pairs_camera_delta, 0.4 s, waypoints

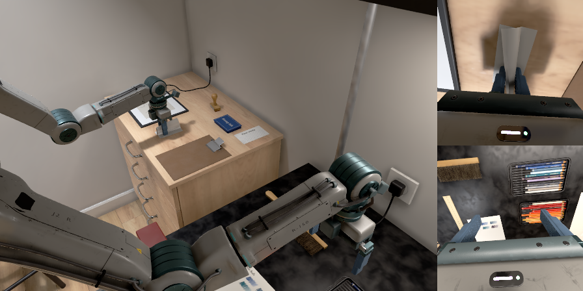R 252 222 694, 5 80 60, 53 49 -69, 110. L -233 -62 1356, 5 79 61, 58 47 -67, 15. Camera 769, -5 -80 -60

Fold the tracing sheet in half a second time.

R: position x=+0 y=-1 z=+1 rotation rx=+0.0 ry=+0.0 rz=+0.0 | L: position x=+0 y=-2 z=-1 rotation rx=-0.3 ry=-0.4 rz=-0.1 grip=-14
